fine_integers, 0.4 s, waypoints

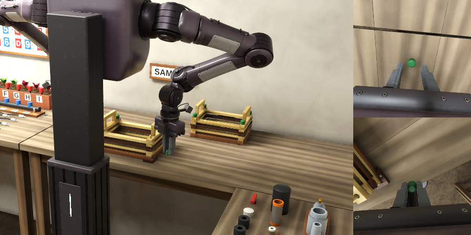R 172 -195 873, 0 1 -100, -39 -92 -1, 18. L 359 374 845, 1 1 -100, 100 2 1, 37. Base. Camera -1244 -744 1535, 89 33 -33, 36 -93 4
17225,-19454,87333,-30676,6293,-3,1770,35944,37387,84522,-22005,-22412,-156,3700,0,0,0

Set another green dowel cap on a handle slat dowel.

20836,-11784,94484,-31388,784,19,0,36123,37535,84397,-22006,-22416,-130,3700,2,-2,-2
